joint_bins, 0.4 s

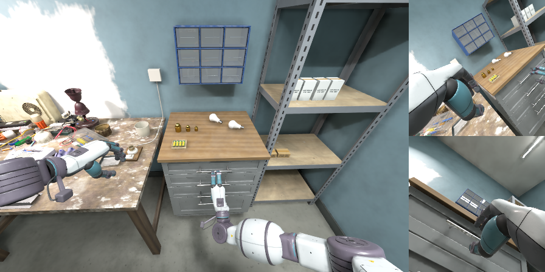R joints 65 28 -92 78 -84 -84 131, 753 -56 714, 99 4 -14, 14 2 99, 44, tips 21 26 153, 29 91 155, 5 90 154. L joints 69 91 -58 137 24 -33 65, 604 321 983, 40 -12 -91, -87 26 -41, 36, tips 22 -30 153, 30 -86 154, 6 -87 154. Torso joints 435. Base. Head 0 37. Camera 224 0 1403, 80 0 -60, 0 -100 0

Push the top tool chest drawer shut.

123 144 124 160 131 124 112 121 128 123 128 128 133 128 128 134 128 128 128 128 128 128 128 128 78 128 128 128 128 128 128 128 128 128 128 128 128 128 128 128
